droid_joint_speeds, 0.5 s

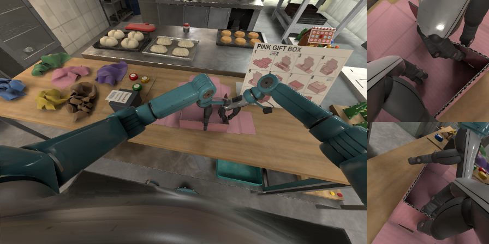R joints 65 29 -67 67 99 -72 -60, 504 -124 47, -13 1 -99, 1 100 1, 0, tips 14 40 124, 22 51 125, 3 55 126. L joints 55 3 -58 78 37 -91 57, 473 -32 42, -42 -11 -90, -91 6 41, 96, tips 15 13 123, 21 -106 124, 3 -104 125. Torso joints 347. Base. Camera 123 14 541, 54 11 -83, 19 -98 0

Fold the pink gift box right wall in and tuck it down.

[0.00, -0.01, 0.00, -0.02, 0.00, 0.00, -0.01, 1.00, 0.002, 0.001, -0.001, 0.000, 0.000, 0.000, 0.000, 0.000, 0.000, -0.01, -0.02, -0.01, -0.11, -0.01, 0.08, -0.04, 0.00, 0.001, -0.004, 0.002, 0.000, 0.000, 0.000, 0.002, -0.010, -0.001, -0.001, 0.000, 0.000, 0.000]
